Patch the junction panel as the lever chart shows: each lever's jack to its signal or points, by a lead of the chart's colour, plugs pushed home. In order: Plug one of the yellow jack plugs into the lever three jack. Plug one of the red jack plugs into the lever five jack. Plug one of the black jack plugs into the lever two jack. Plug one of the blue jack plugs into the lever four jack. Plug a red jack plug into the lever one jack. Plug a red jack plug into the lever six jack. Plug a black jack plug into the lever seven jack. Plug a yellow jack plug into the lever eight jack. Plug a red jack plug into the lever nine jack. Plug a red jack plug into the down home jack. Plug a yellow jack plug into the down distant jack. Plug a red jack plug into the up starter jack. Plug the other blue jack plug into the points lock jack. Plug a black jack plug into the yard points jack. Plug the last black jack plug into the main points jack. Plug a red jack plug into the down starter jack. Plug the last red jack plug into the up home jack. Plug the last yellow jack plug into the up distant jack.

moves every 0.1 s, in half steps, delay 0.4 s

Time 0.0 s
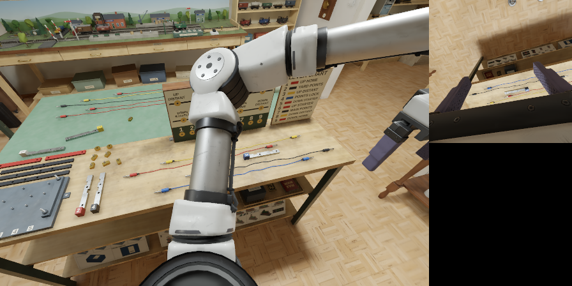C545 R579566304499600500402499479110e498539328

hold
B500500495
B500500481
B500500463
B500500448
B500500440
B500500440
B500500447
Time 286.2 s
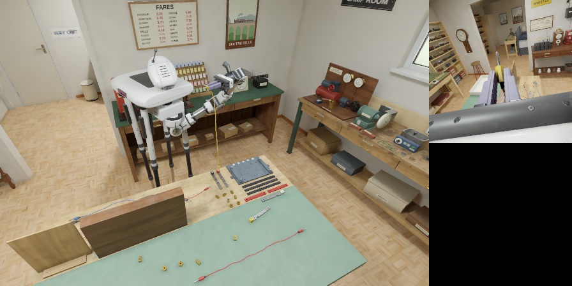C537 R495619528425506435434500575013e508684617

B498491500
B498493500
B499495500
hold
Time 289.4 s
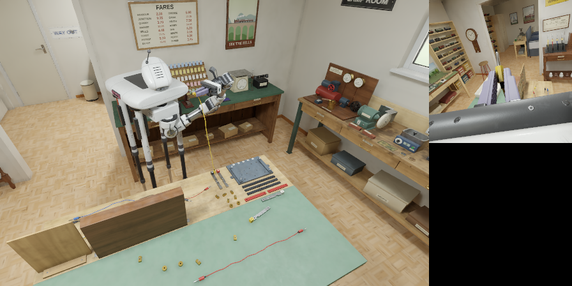C537 R480621508432504427427500568013e500684610

R479534458499490502500
R479538458499490502500
R480542464499492502500
R482542469499494502500
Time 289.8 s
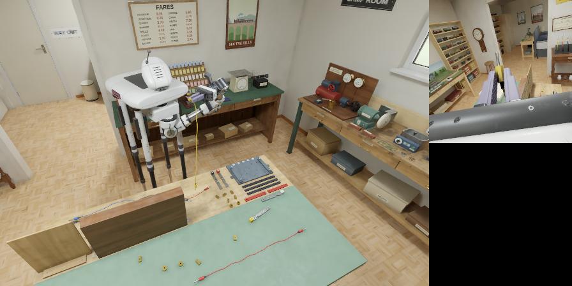C537 R476625499437503423423500563013e501685610

R475544477504496498500
R461546483510500492500e491486506
R439560480515502488500e485474505
R423578475519504486500
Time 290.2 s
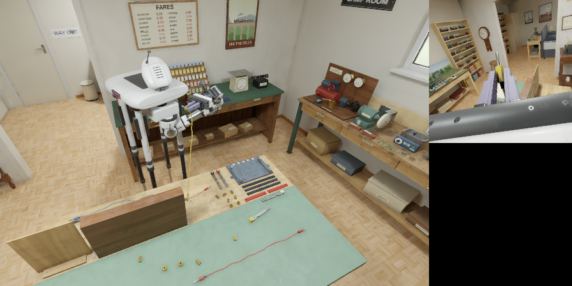C537 R471634491442501419419500558013e502687610

R416588472521504485500e497484482
R416590472522504483500e510502461
R417588474522504483500e511502453
R417588474522504483500e509500444
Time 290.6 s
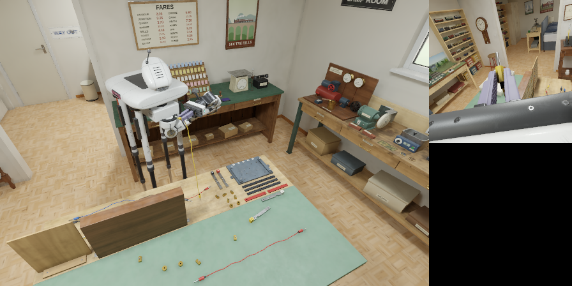C537 R462645486442511419419500558013e501686612

R417588474521504482500e511502434
R417588474520504484500e511508424
R420586473520502484500e508510417
R420588473519500486500e504514408
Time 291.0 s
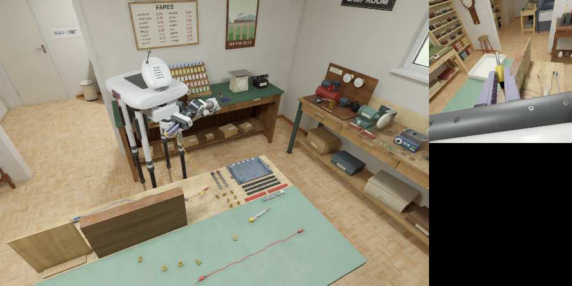C537 R444664481442530424421500561013e502684605

R420588473519498486500e499514405
R422588474516496486500e495522400
R426590474515494488500e488522403
R426590474514490490500e480516404
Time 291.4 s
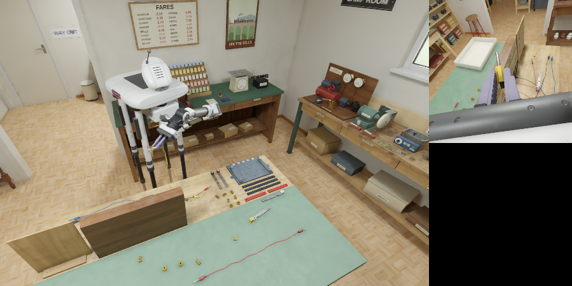C537 R426683475445548431422500563013e504686589

R428592476513486491500e473516405
R430592477511484493500e468522404
R432594476508482495500e461518409
R433596474507478497500e453506413
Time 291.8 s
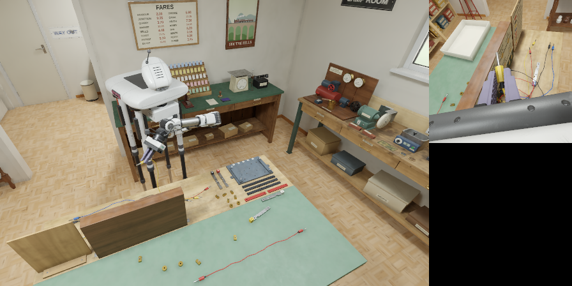C537 R410702469452560436420500560013e503690568

R437598476504474498500e445520408
R438598477504470498500e437526405
R440600479502466501500e426524408
R443600478500462500500
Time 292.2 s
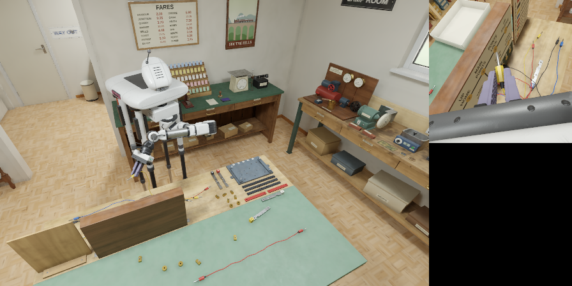C537 R395722464463567436413500550013e496694548

R443600478497462501500
R444602476497462501500
R446602477500462500500e391538426
R446602477500462500500e387540435
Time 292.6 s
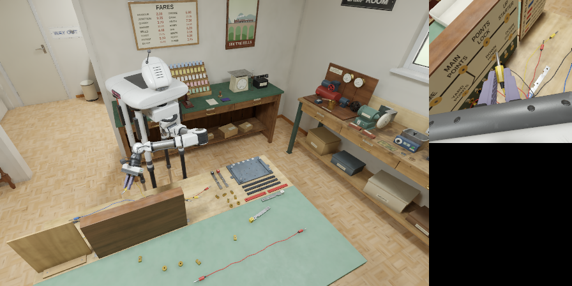C537 R382743459478569430404500529013e483698529

R449602472500462500500e383552445
R454604468503460499500
R460602458506456502500
R467600451508456503500
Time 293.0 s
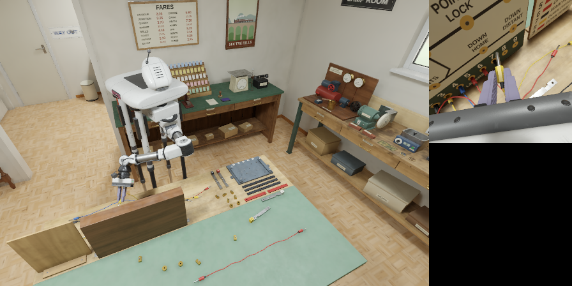C537 R370764454498567426400500503013e461705511

R479588447506464502500
R494570446504474500500
R506544457503486502500
R512524470
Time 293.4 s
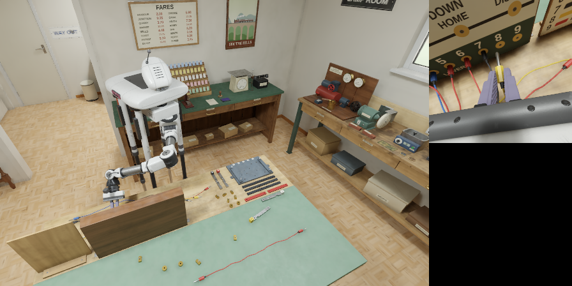C537 R360785446519569430404499473013e437718501

R512508481
hold
hold
hold
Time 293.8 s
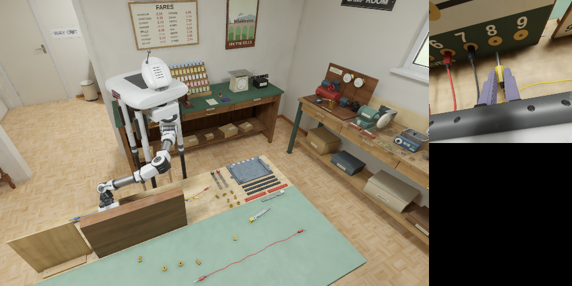C537 R359798437530571436409500458013e423730500

hold
hold
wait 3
R503500492501500498500
R505500484
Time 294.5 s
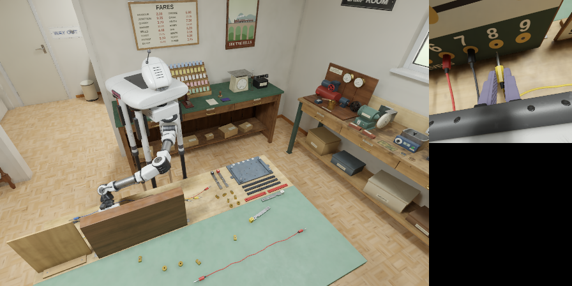C537 R360799435529571436409500458013e424730500

R508502479
R508502479
R509500482
R506500487
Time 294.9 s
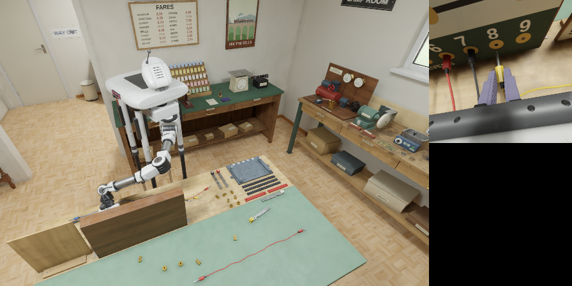C537 R360799434530571436409500458013e424730500

R504500493
R502500497498500499500
hold
R500500500500500500500
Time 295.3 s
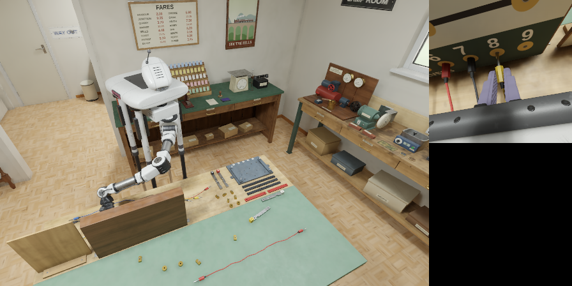C537 R362799430530571436409500458013e424731500

R501500498
R504500493
R507500485
R510500480
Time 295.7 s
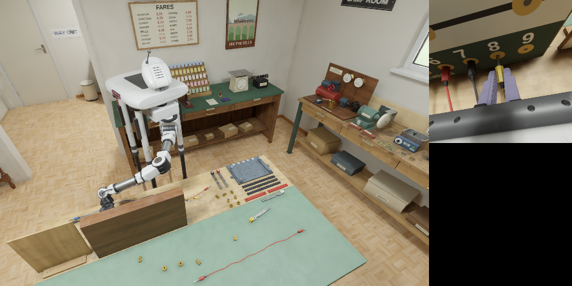C537 R362799429530571436409500458013e424731500

R513500475
R514500474
R514500471
R514502471
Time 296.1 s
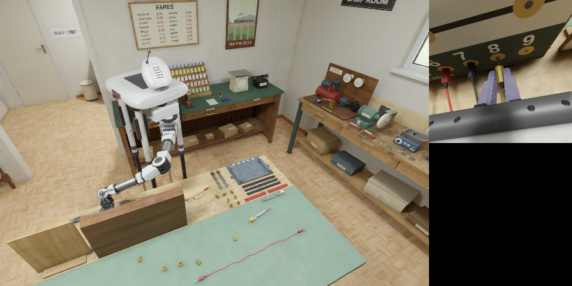C537 R363799428529571436409500458013e424731500

R512502477
hold
hold
R505500492
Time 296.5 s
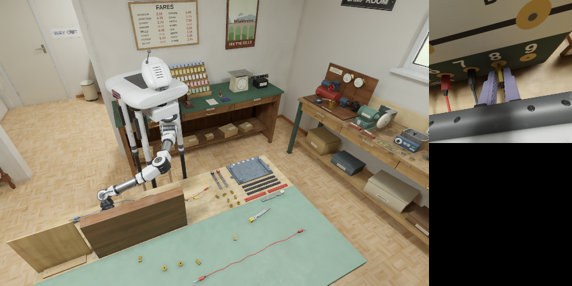C537 R364799425529572437409500458013e424731500

R503500499
R502500501
hold
R503500499
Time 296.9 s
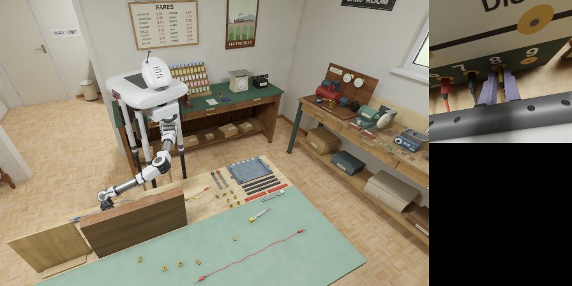C537 R365799424529572437409501458013e424731500

hold
R503500499500498500513
hold
hold
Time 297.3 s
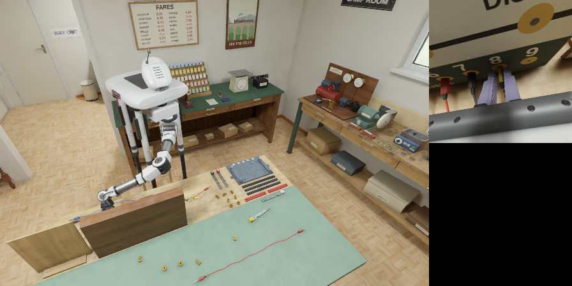C537 R365799424529571436409500459013e425731500

hold
R498498503
R492486512
R489468524
R483440546500502500500
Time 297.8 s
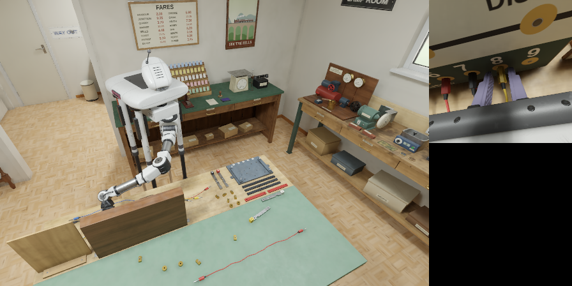C537 R365799424530571436409500458026e425731500

R481416564500508500500e523442501
R505408567504524500500
R536412559509542501500
R563426547509556501500
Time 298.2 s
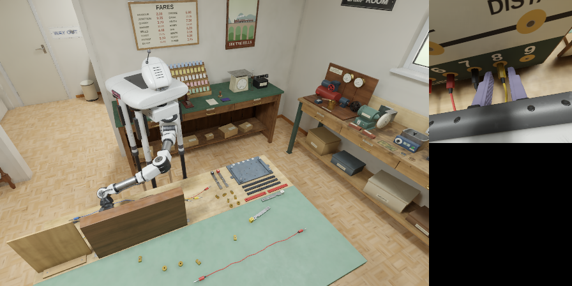C537 R364794428530571436409500458026e425729500

R570438540509560501500
R575446536512562500500
R574446533512562500500
R576446534511562498500
